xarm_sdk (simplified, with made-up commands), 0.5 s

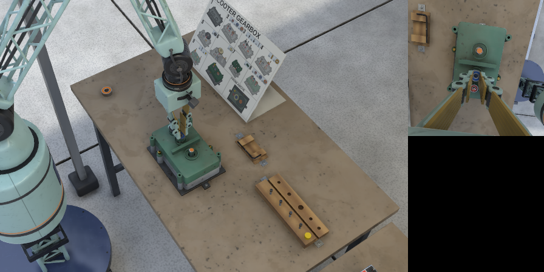R 540 -194 144, 0 0 -100, -100 0 0, 16. Camera 6 -1146 1547, 33 50 -80, 84 -55 0
arm.set_servo_cartesian([540.1, -194.2, 143.6, -179.9, 0.0, -90.0])
arm.set_gripper_position(79)

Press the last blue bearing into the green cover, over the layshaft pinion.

arm.set_servo_cartesian([539.4, -193.7, 112.3, -180.0, 0.1, -90.0])
